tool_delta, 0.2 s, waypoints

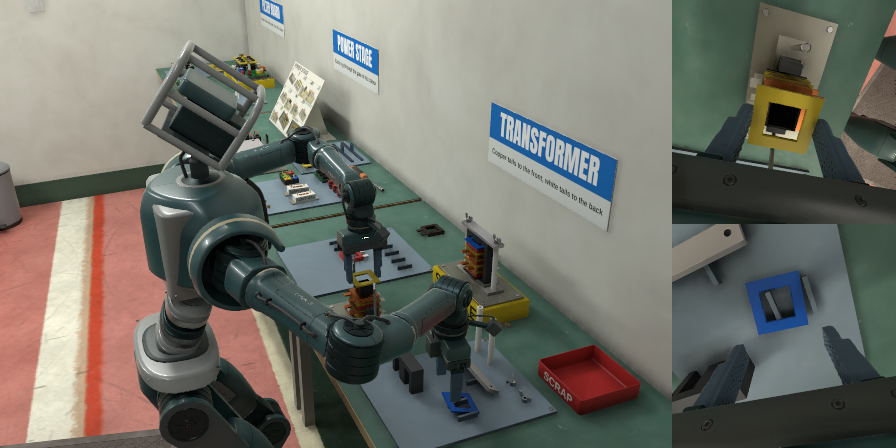R 194 900 1129, 0 100 0, 19 0 -98, 76. L 36 832 1456, 2 100 -6, -94 0 -34, 61. Base. Camera 1776, -2 43 90, 100 4 0

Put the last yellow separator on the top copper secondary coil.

R500500500 L500501507500500500489 B500500500
